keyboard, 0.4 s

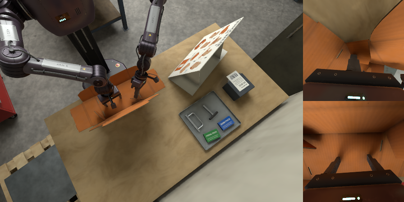R -223 891 302, 0 100 0, -84 0 -55, 84. L -85 864 324, -25 79 -56, -32 -62 -72, 0. Base. Camera 1786, 1 95 32, 100 -1 0

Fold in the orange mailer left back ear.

L> a5 f11 s18 e4 l1
